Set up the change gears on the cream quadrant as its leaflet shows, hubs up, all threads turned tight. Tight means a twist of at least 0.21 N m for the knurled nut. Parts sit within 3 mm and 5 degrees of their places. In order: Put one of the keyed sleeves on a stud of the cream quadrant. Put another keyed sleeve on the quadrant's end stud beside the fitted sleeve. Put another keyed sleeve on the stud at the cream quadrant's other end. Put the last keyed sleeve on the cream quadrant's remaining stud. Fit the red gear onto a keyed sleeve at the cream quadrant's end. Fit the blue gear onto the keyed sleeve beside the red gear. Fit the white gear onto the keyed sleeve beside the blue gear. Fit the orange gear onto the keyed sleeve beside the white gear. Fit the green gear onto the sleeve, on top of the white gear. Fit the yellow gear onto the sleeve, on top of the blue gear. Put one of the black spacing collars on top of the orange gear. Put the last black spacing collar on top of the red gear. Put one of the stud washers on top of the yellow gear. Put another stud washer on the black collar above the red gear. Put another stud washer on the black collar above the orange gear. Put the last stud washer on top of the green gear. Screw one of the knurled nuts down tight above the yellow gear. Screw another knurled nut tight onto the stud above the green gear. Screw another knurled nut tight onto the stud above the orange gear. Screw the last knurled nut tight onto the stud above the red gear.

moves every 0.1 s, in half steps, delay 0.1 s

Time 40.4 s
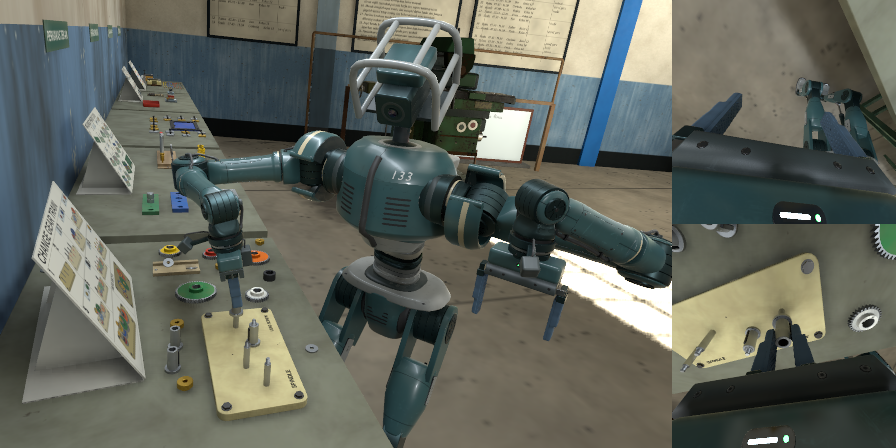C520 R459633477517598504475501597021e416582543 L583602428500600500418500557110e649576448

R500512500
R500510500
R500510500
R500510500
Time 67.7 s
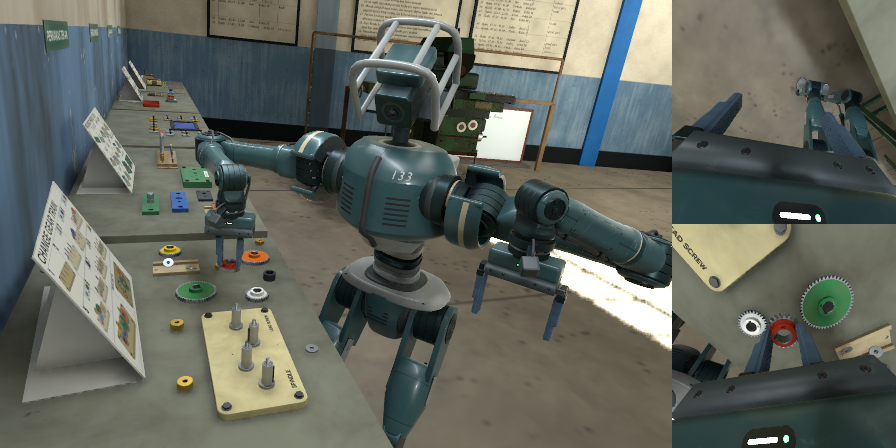C520 R449628510500600500400500496033e416574578 L583602428500600500418500557110e649576448

R543482400500488500500
R543482402500490500500
R543484402498490500500
R543488400498488500500
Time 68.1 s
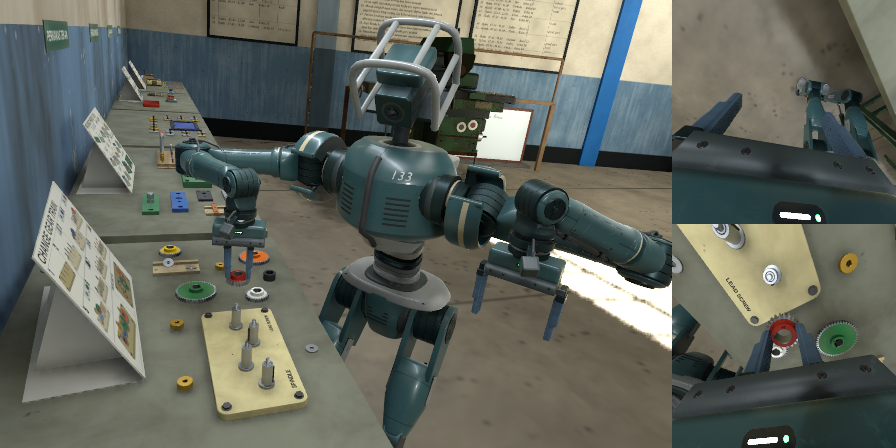C520 R458624488500600500401500488033e414575549 L583602428500600500418500557110e649576448

R543492400498488500500e523492391
R541498400498490500500
R541502400498492500500
R541508402500492500500
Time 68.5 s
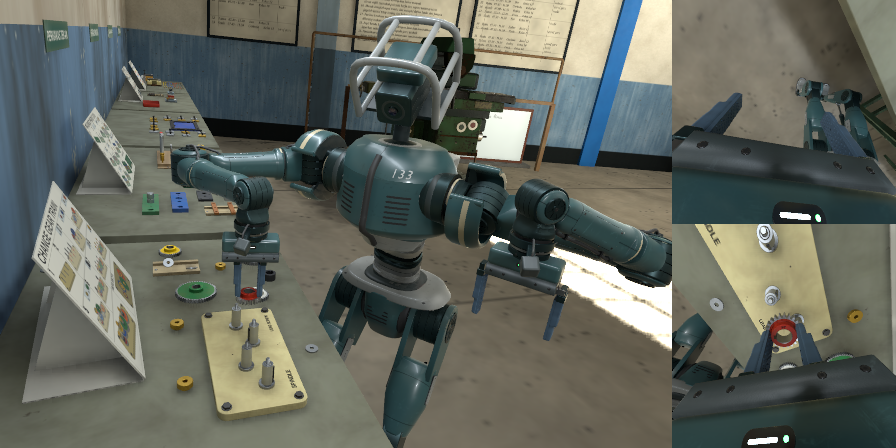C520 R467624469499600500402500481033e419574531 L583602428500600500418500557110e649575448

R541508400498492500500
R539510405498494500500
R537508413498496498500
R527506431
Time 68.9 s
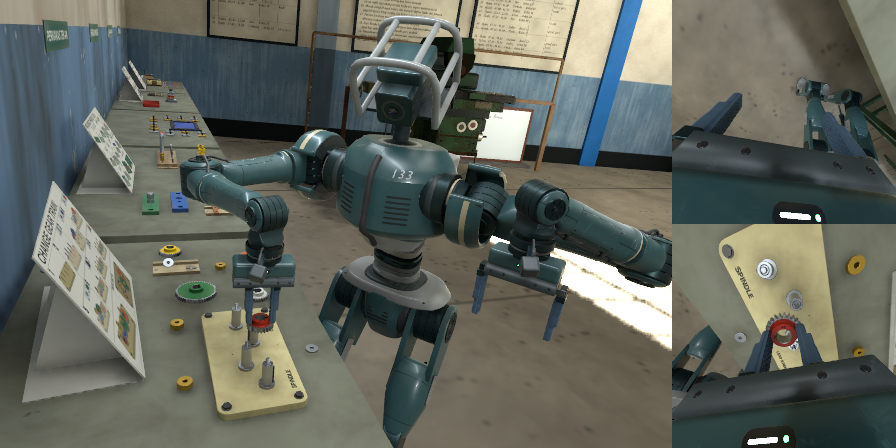C520 R477626445500600500403500476033e434575507 L583602428500600500418500557110e649576448

R517504453498498500500
R506502477
hold
hold
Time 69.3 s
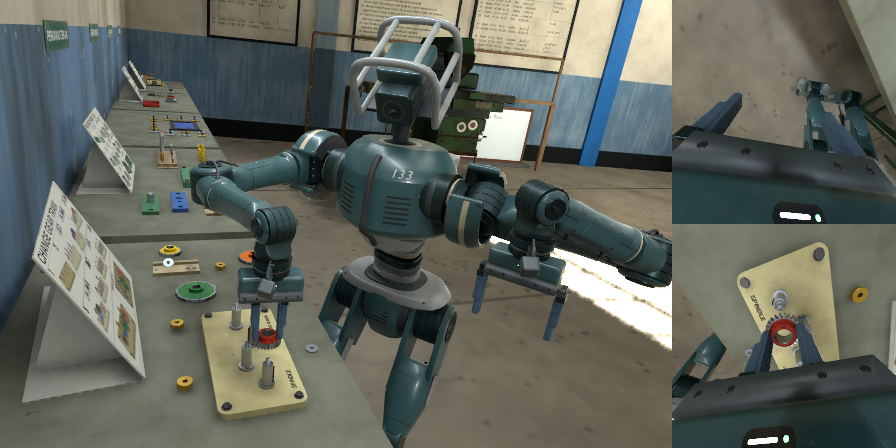C520 R480626439500600500403500475033e438575502 L583602428500600500418500557110e649576448

hold
R500500500
R501500496
R503502491500502498500
R502502489
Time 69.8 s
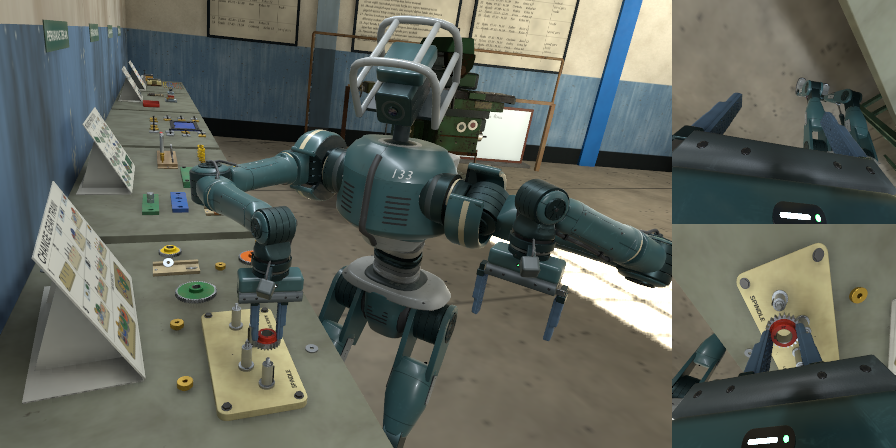C520 R480626438500600500403500475033e439575502 L583602428500600500418500557110e649576448

R502502489
R502502489
R502502489500502500500
R502500489
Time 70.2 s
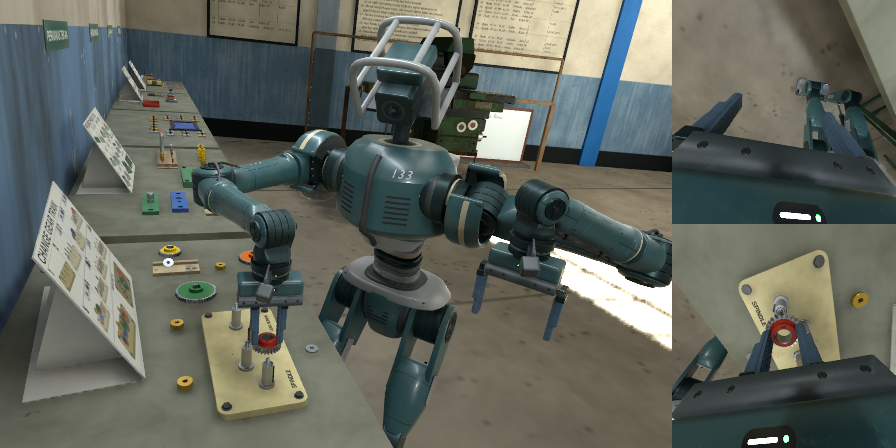C520 R480627436501600500403501476033e440575500 L583602428500600500418500557110e649576448

R503500491
R503502491
R502502489500502500500
R502502489
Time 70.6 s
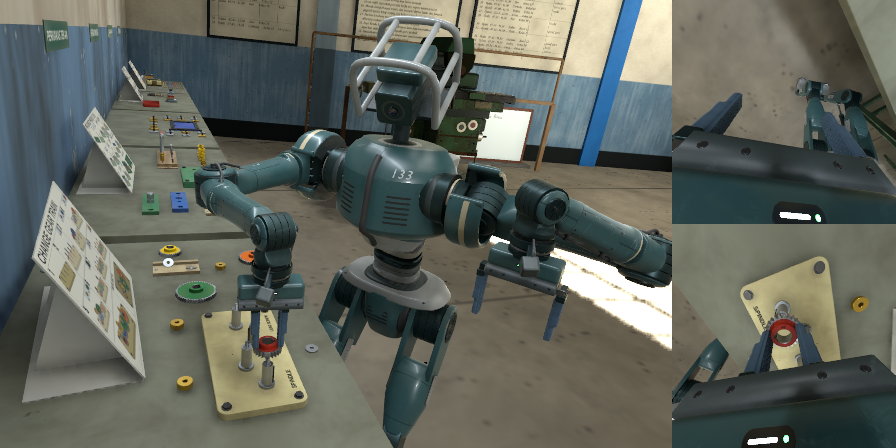C520 R481628434501600500403501477033e442576499 L583602428500600500418500557110e649576448

R503502491
R503504491
R501504494
R502506498500502502500
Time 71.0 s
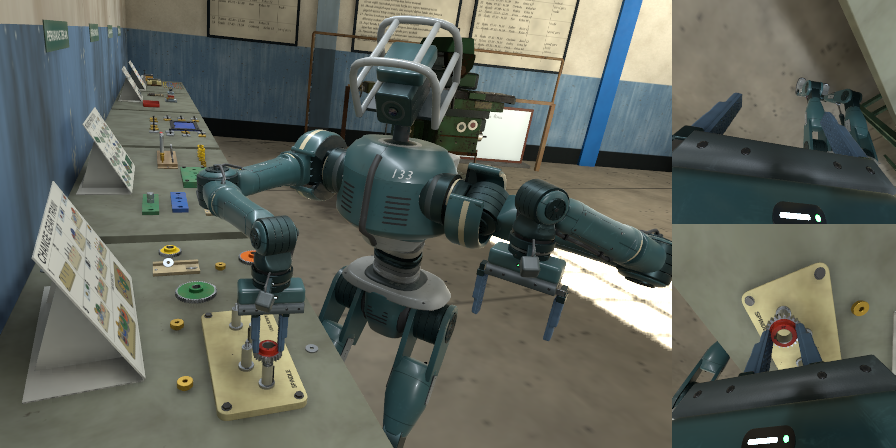C520 R481628432501600500403501478033e443576498 L583602428500600500418500557110e649576448

R500510500
R500510500500500500500
R498510500
R498510500
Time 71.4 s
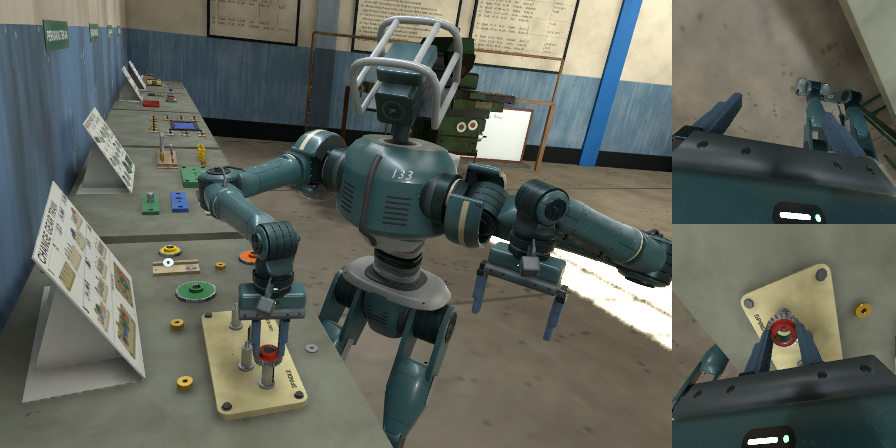C520 R482630432500600500402500478033e444577498 L583602428500600500418500557110e649576448

R500508500
R502508500
R502510500
R500510500
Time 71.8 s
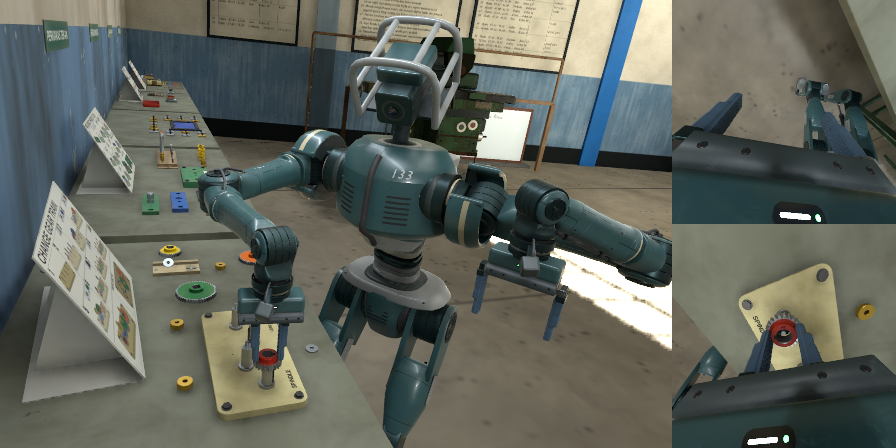C520 R482633432500600500402500478033e444578498 L583602428500600500418500557110e649576448

R500510500
R500510500
R500510500
R500510500
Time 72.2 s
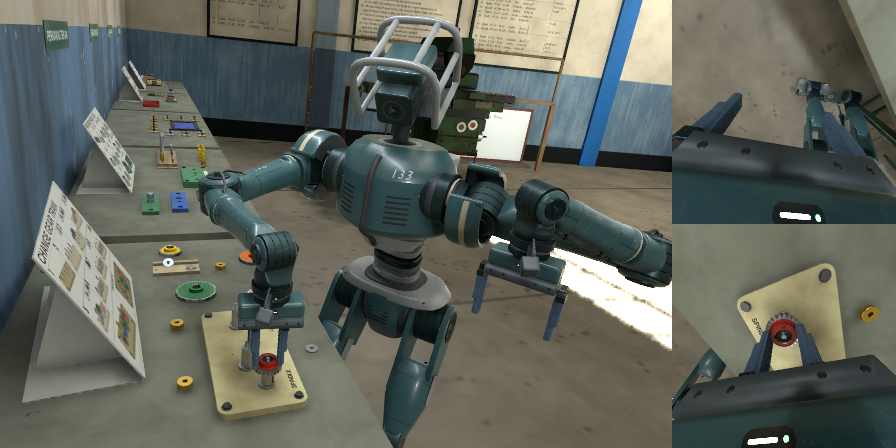C520 R482635432500600500402500478033e444579498 L583602428500600500418500557110e649576448

R500510500
R500508500
R500508500
R500510500
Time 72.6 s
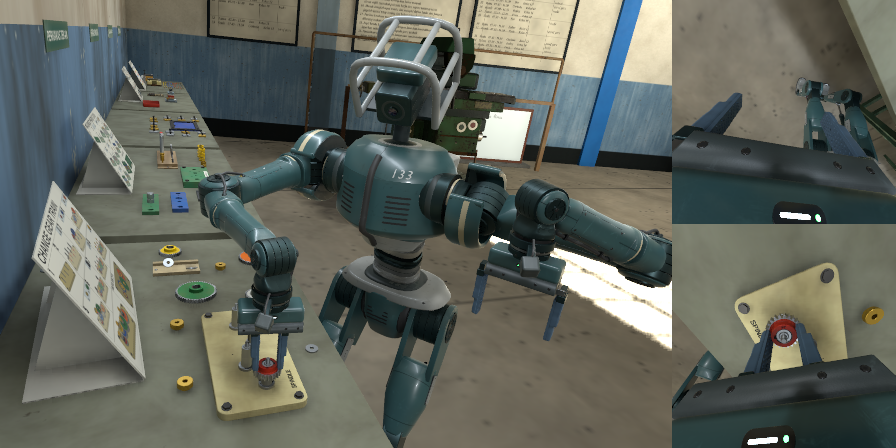C520 R482638432500600500402500478033e444580498 L583602428500600500418500557110e649576448

R500510500
R500510500
R500510500
R500510500
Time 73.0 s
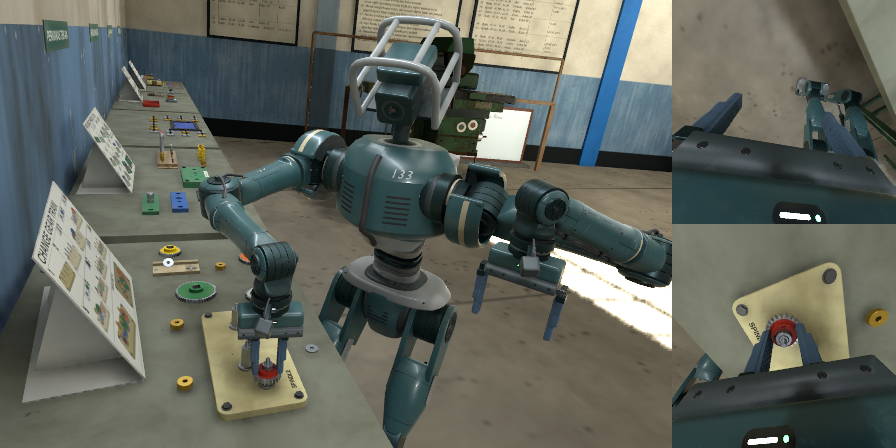C520 R482640432500600500402500478033e444582498 L583602428500600500418500557110e649576448

R500510500
R500510500
R500508500
R500504500
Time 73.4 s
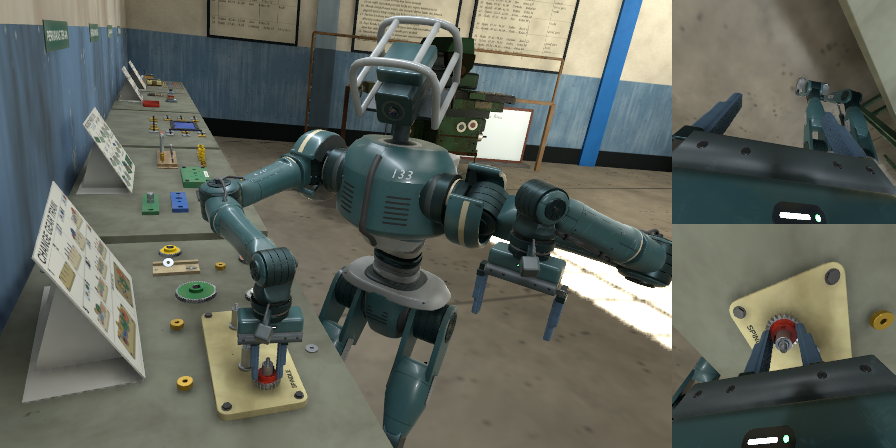C520 R482642432500600500402500478033e445583498 L583602428500600500418500557110e649576448

hold
hold
R500502500500500500511
hold
hold
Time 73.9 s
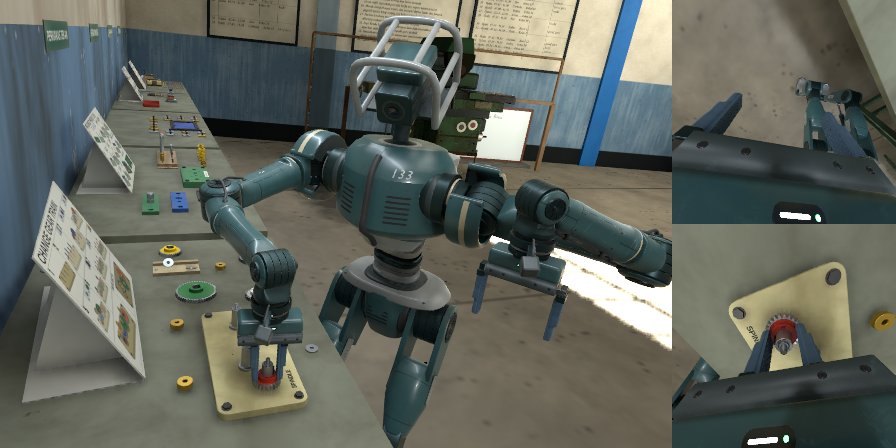C520 R482643432500600500402500478040e445583498 L583602428500600500418500557110e649576448

hold
R500490500
R500468500
R500446500500500500508
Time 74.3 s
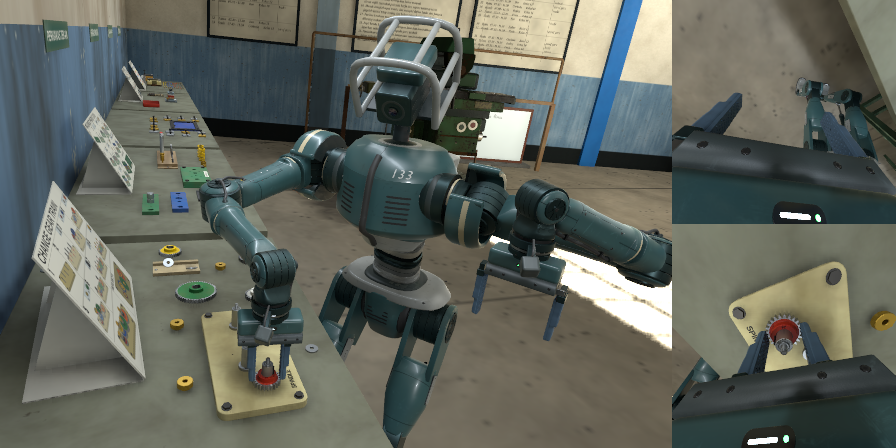C520 R482641432500600500402500478044e444581498 L583602428500600500418500557110e649576448

R498432502
R485436519500498500500
R461452549500496500500
R440470570500496500500
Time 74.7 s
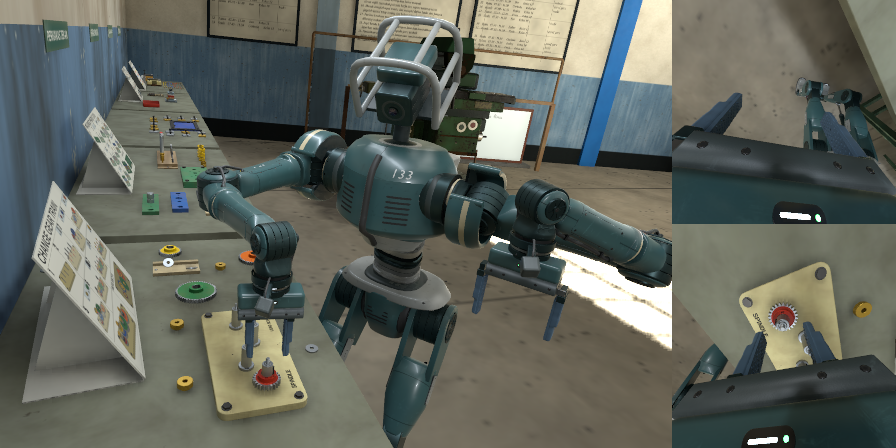C520 R479628435500600499403500477052e438575502 L583602428500600500418500557110e649576448

R434488579500496500500
R432496584500494500500
R432498584502494500500
R432498584502494500500
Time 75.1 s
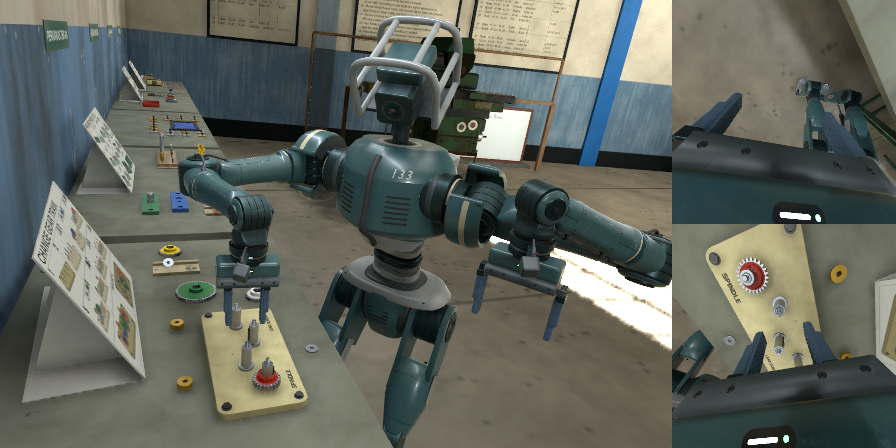C520 R466625450500600499403500474052e427575515 L583602428500600500418500557110e649576448

R432500584502494500500
R432500584502494500500
R432498584502492500500
R432498584502492500500
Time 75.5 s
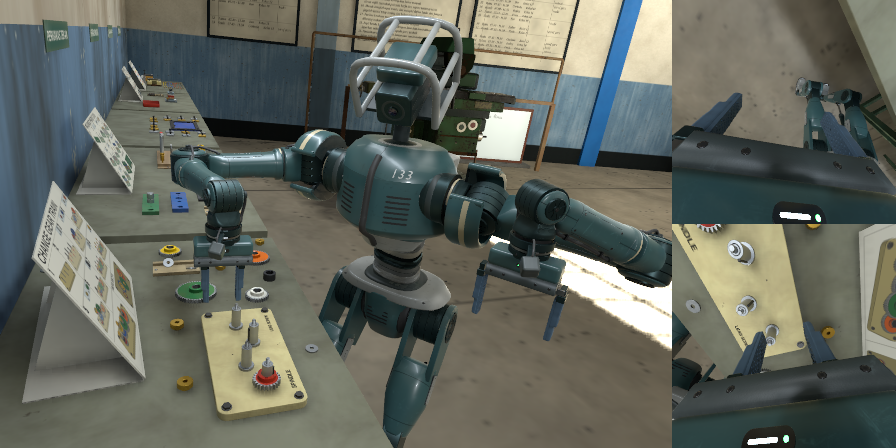C520 R449624471500600499405500469052e416575542 L583602428500600500418500557110e649576448

R432498582500494500500
R432498582500494500500
R432498582502492500500
R432498582502492500500
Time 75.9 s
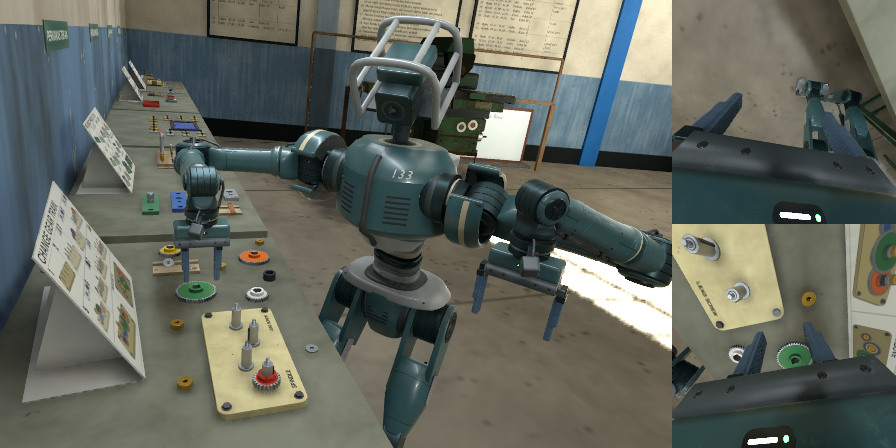C520 R434624489500600499407500463052e414574565 L583602428500600500418500557110e649576448

R434498581502494500500
R432496584500494500500
R432496584500492500500
R432498580502494502500
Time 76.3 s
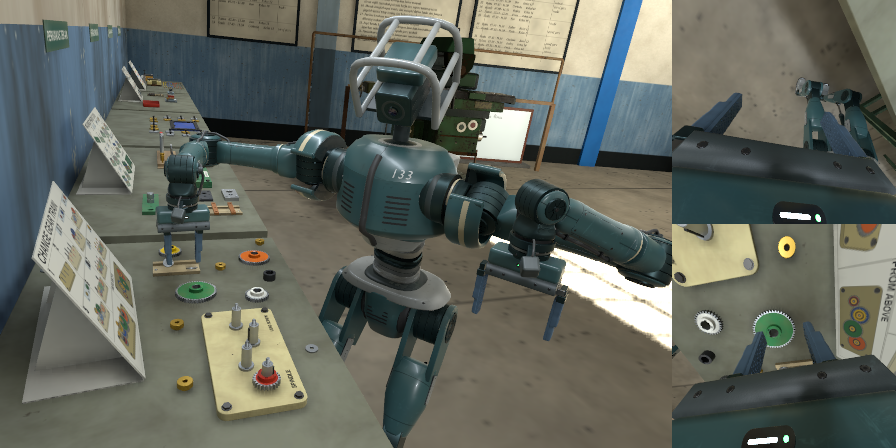C520 R419623508501600499409500458052e419573586 L583602428500600500418500557110e649576448

R429500576502494502500
R422500571500492500500
R415500566500494500500
R410502559500494500500
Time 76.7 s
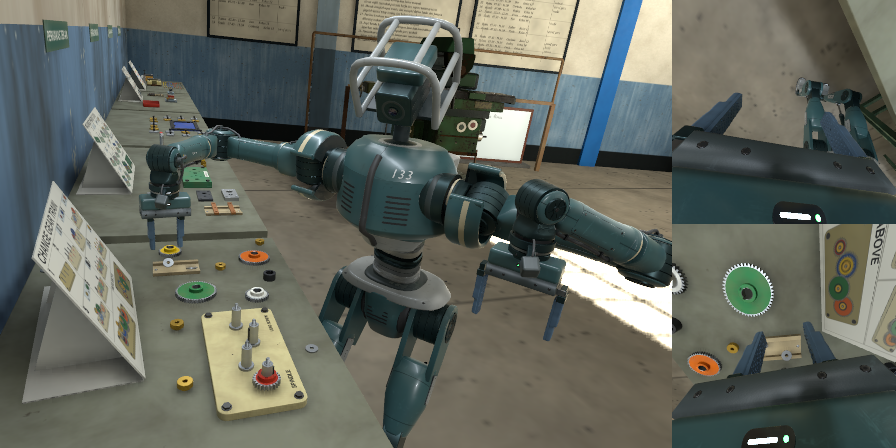C520 R402623524501600499411500453052e424572598 L583602428500600500418500557110e649576448

R407504549500492500500
R404504544500494502500
R403504542500494502500
R404506544502494502500
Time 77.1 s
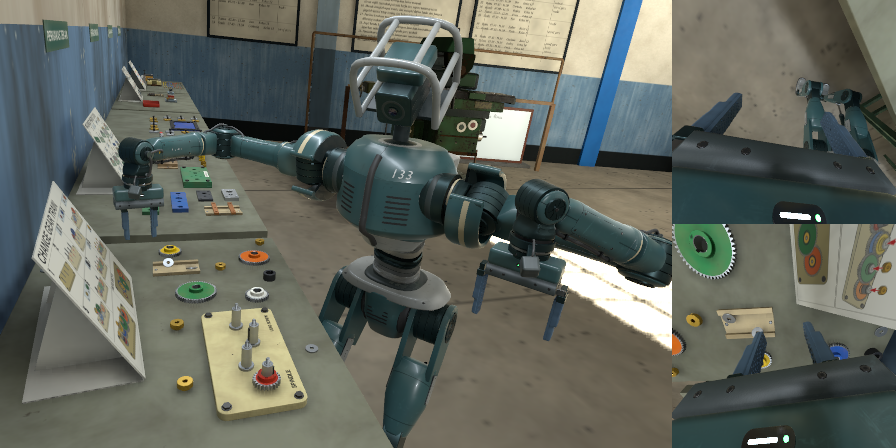C520 R381624535501600499414500449052e424572597 L583602428500600500418500557110e649576448

R404506544502494502500
R404512544500494500500
R406522543500494500500
R416538542500496502500e478506453
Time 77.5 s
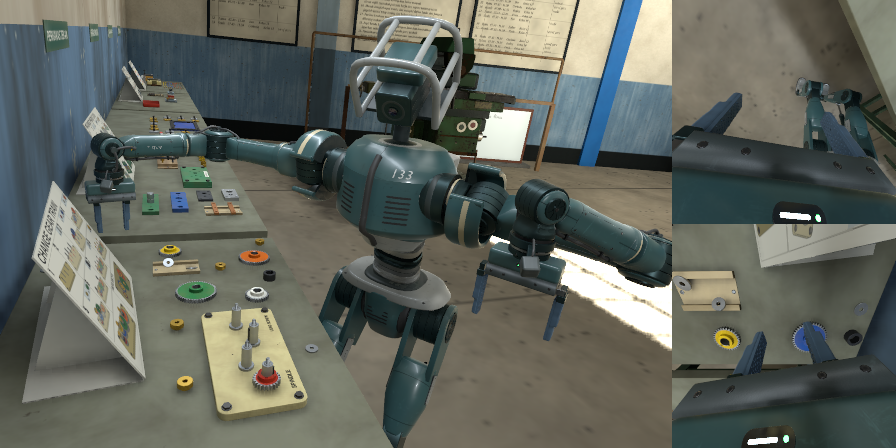C520 R363625544501600499416501446052e421573592 L583602428500600500418500557110e649576448

R433554537500496502500
R450554530
R469546521
R483530511
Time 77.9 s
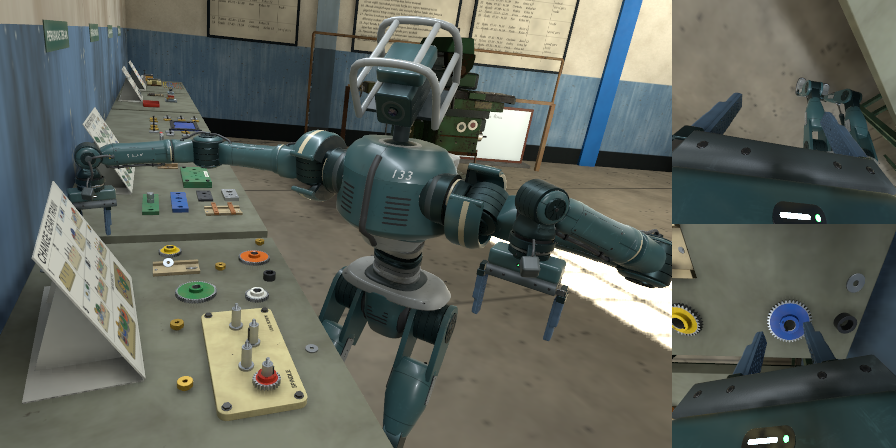C520 R347637554501600499417501444052e417576579 L583602428500600500418500557110e649576448

hold
R498502498500500502500
hold
hold
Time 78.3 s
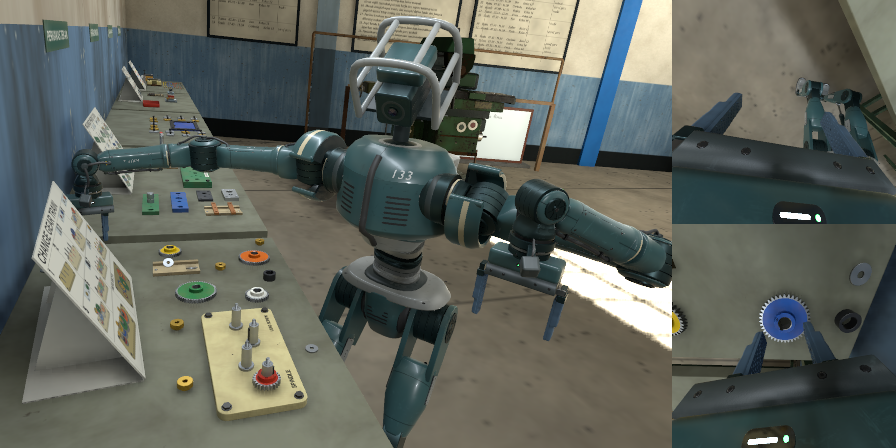C520 R346639554500600500417500444052e417577579 L583602428500600500418500557110e649576448

R500522498
R500542498
R500542498
R500532498
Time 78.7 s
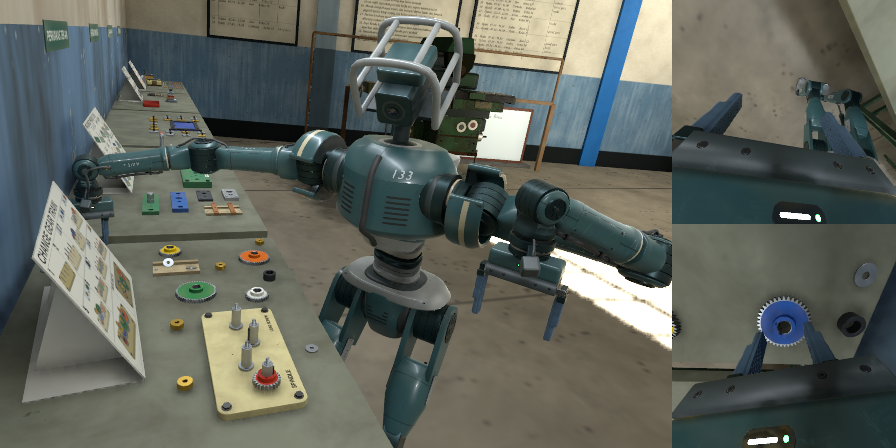C520 R346645554501600500417500444052e416579577 L583602428500600500418500557110e649576448

R500518498
R500506500
hold
R500500500500500500469
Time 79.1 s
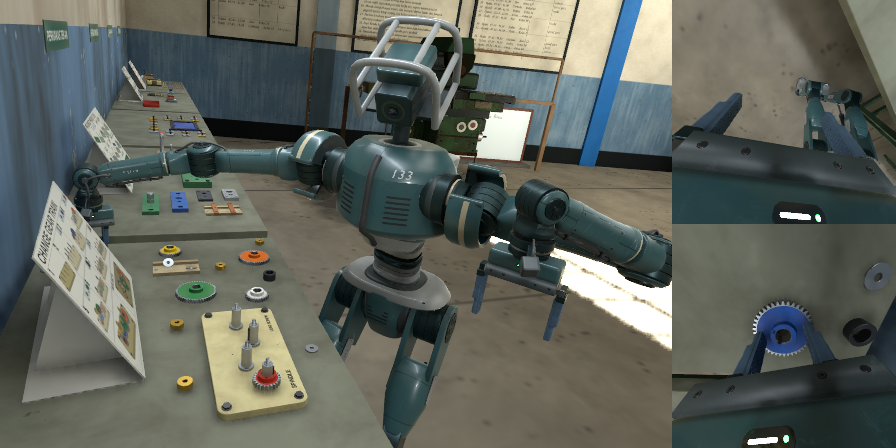C520 R346649554500600500417500444052e416580576 L583602428500600500418500557110e649576448

hold
R500500500
hold
hold
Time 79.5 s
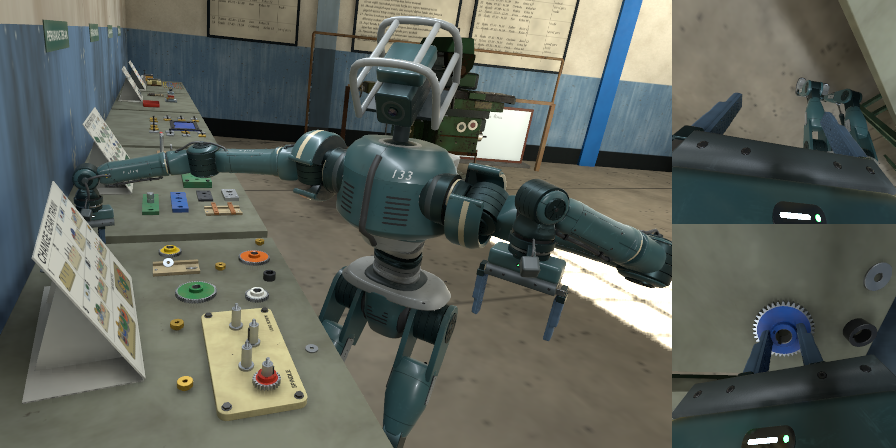C520 R346649554501600500417500444034e416580576 L583602428500600500418500557110e649576448

hold
R500496500
R500478500
R502452500
R508424497498498502500
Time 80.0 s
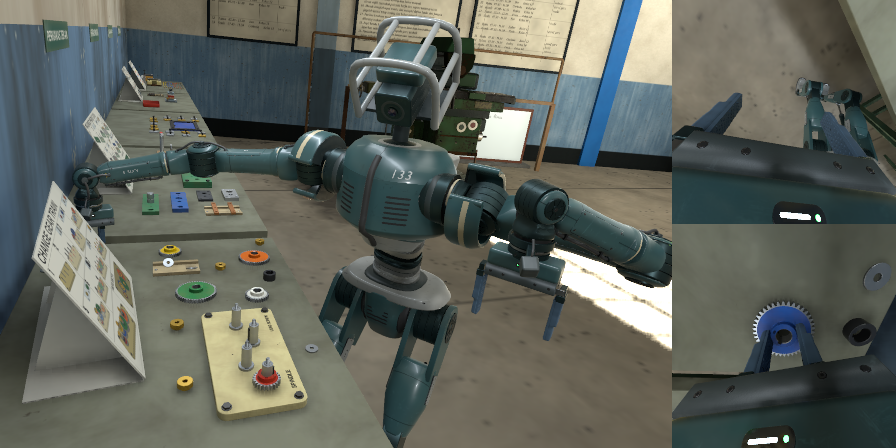C520 R345646554501600500417500444034e416578578 L583602428500600500418500557110e649576448

R519408491498496500500 L502500500
R546416481500496500500
R572438466500496500500
R589460461500494500500
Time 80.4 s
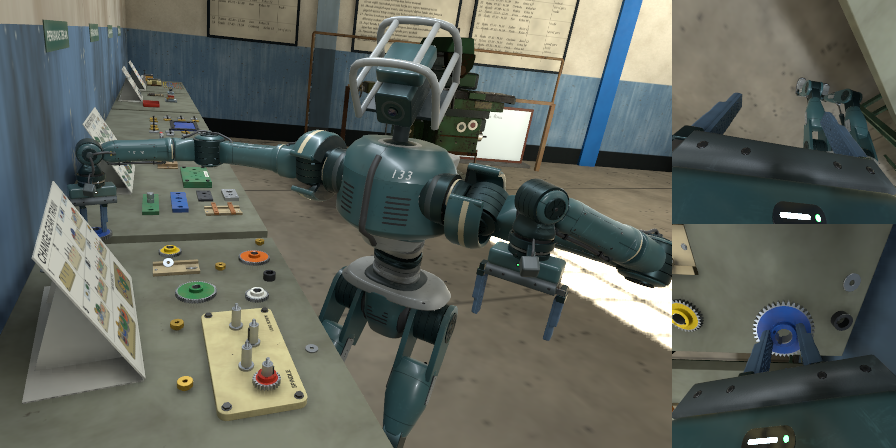C520 R353628551499600500419499441034e420573589 L583602428500600500418500557110e649576448

R597474458500494498500
R600482456500494498500
R600486454500494498500
R600486454500494498500
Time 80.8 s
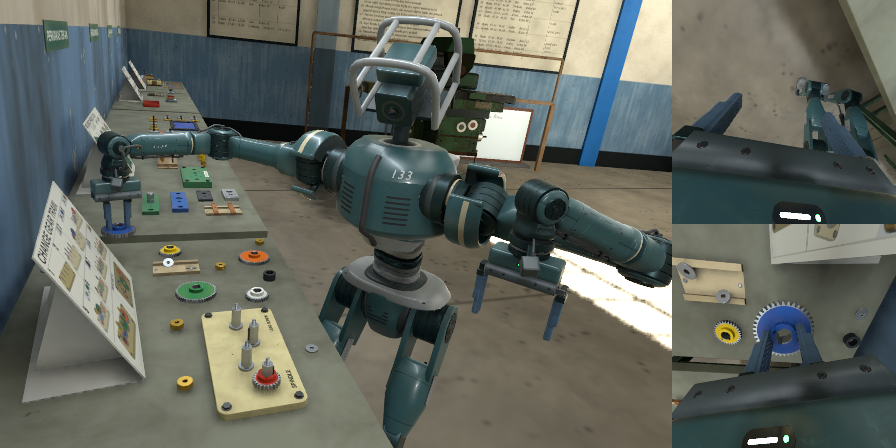C520 R374623542499600500422499438034e425572599 L583602428500600500418500557110e649576448

R598486452500494498500
R595488446500494498500
R589490439500494498500
R584494428498494498500
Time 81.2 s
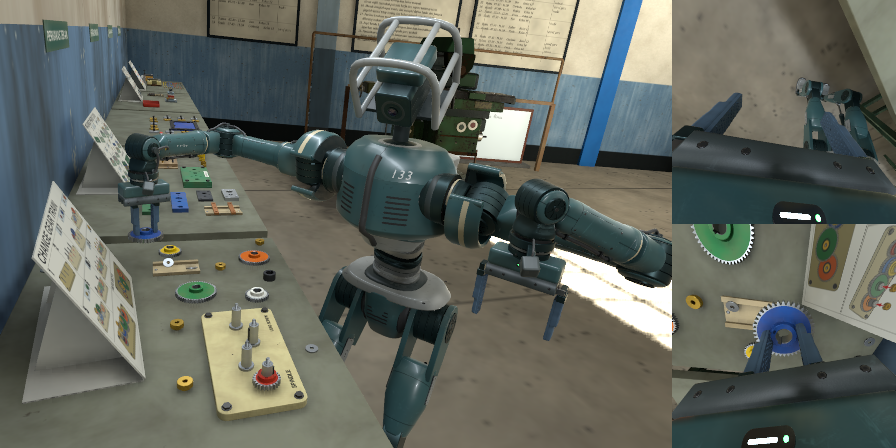C520 R394621531499600500424500434034e425571599 L583602428500600500418500557110e649576448

R578498421500494498500
R572500416500494500500e470504438 Le500500498
R567500414500494500500e467502430
R565498415500494500500e470502424
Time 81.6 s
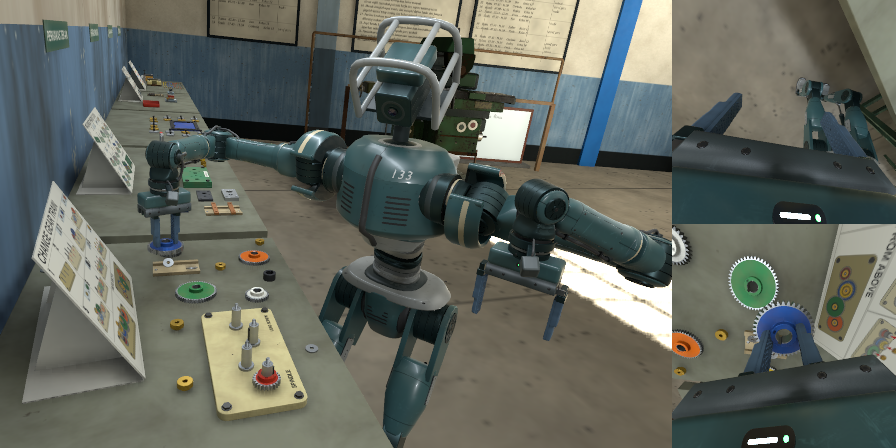C520 R409621516500600500427500432034e421572591 L583602428501600500418500557110e649576448

R565500415500494498500e472500413
R565500413498494498500
R565500413498494500500
R567502414500494500500
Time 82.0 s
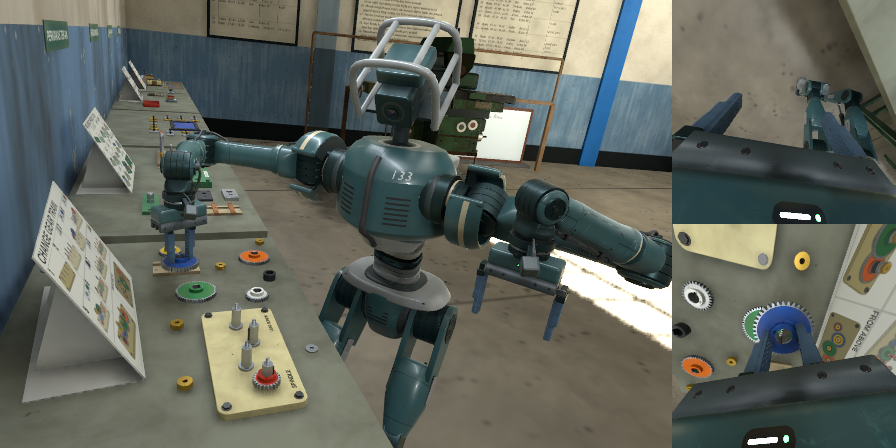C520 R426621494500600499431500428034e414573566 L583602428500600500418500557110e649576448

R566502417500494500500
R563500415
R563500415498496500500e512494401
R566500417498494500500
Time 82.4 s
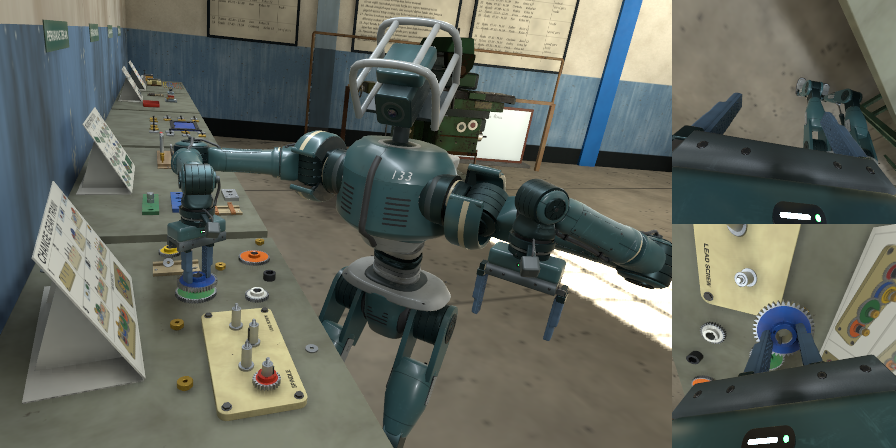C520 R440622475500600500433500426034e415573544 L583602428500600500418500557110e649576448

R566502417
R564508421500498500500
R562514429
R547516450
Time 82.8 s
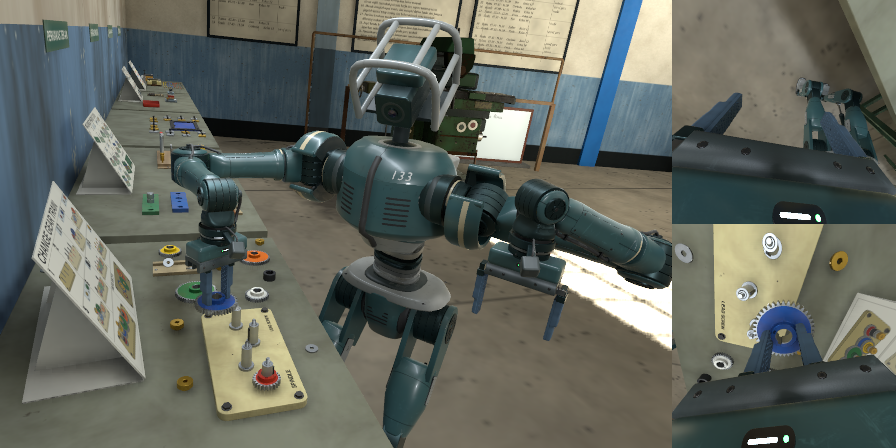C520 R455624458500600500435500424034e422574523 L583602428500600500418500557110e649576448

R531516469
R514508486
hold
hold
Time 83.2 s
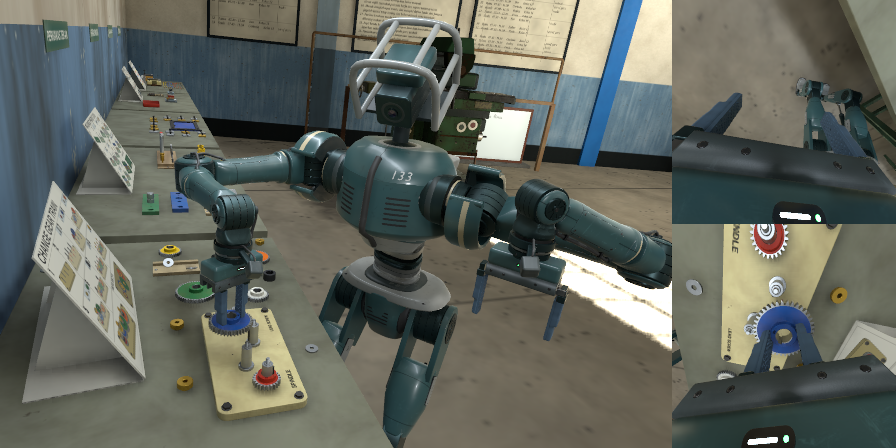C520 R461627451500600500435500424034e425575518 L583602428500600500418500557110e649576448

hold
hold
R513498490500498498500
R525500480
R536500472498498500500
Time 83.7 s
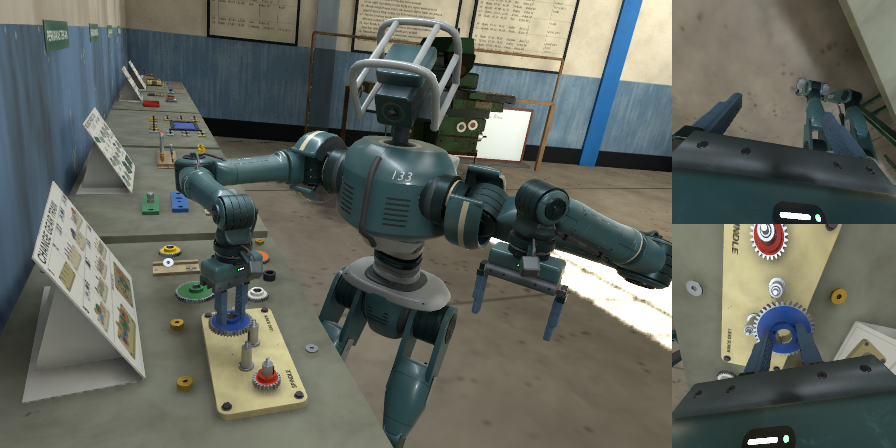C520 R462627450501600500436500423034e427576516 L583602428500600500418500557110e649576448

R536502470498498500500
R530508473
R521514480
R511518490
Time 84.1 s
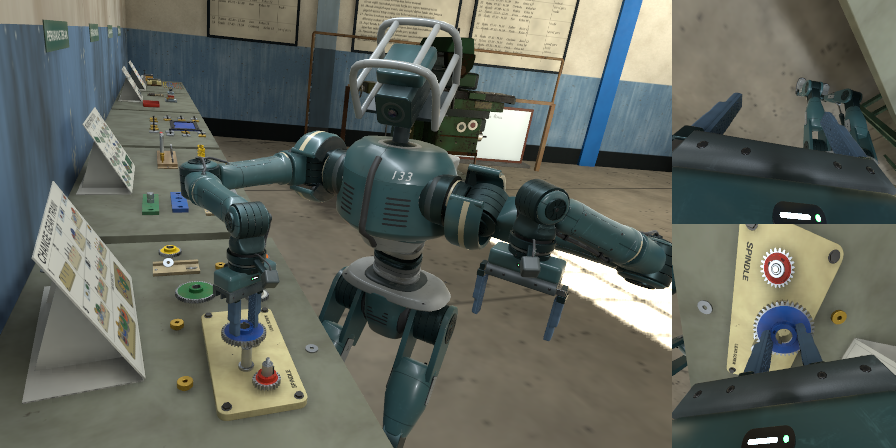C520 R469628445501600499437500423034e431576511 L583602428500600500418500557110e649576448

R504516499
R500508502
hold
hold
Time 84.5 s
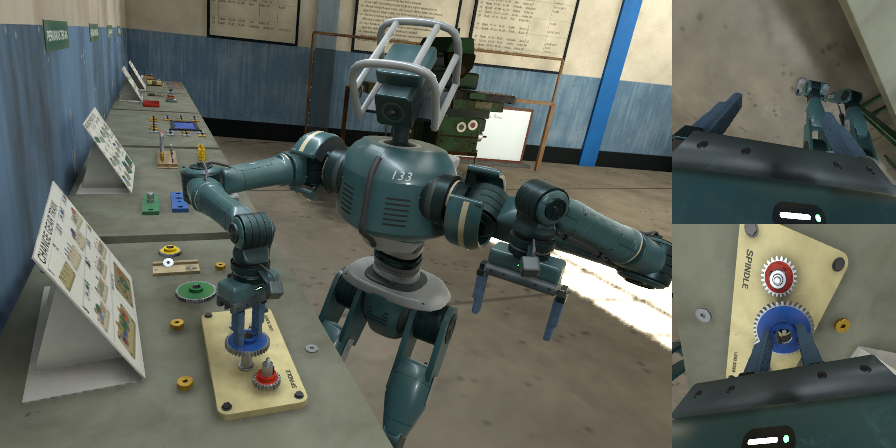C520 R470632443501600499437500423034e432578509 L583602428500600500418500557110e649576448

R500498500
R500502500
R498506500
R498508500
R500508500
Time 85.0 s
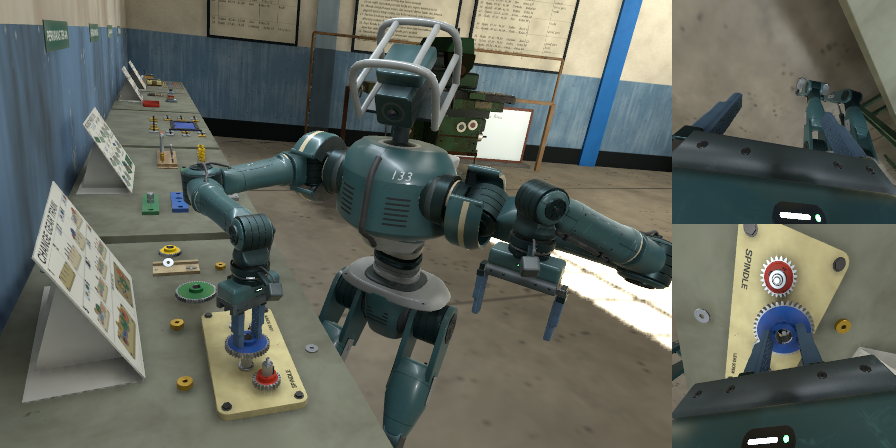C520 R470633443501600499437500423034e432578510 L583602428500600500418500557110e649576448

R500508500
R500506500
R500506500
R500508500
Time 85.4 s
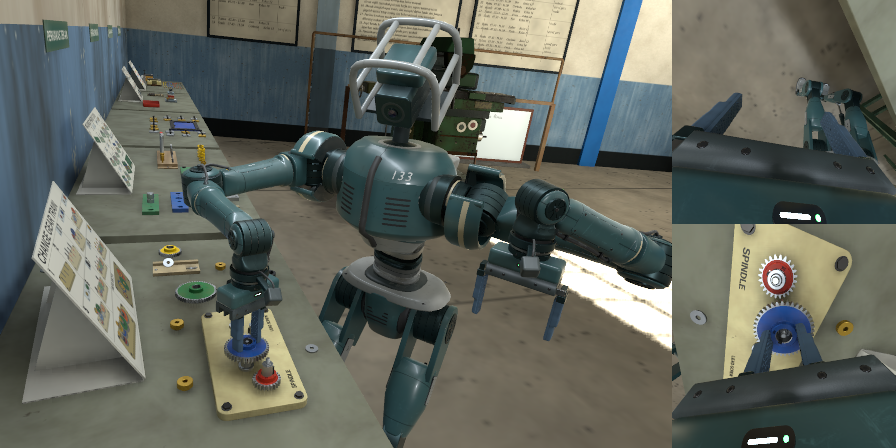C520 R470635443501600499437500423034e432580510 L583602428500600500418500557110e649576448

R500508500
R500508500
R500508500
R500508500
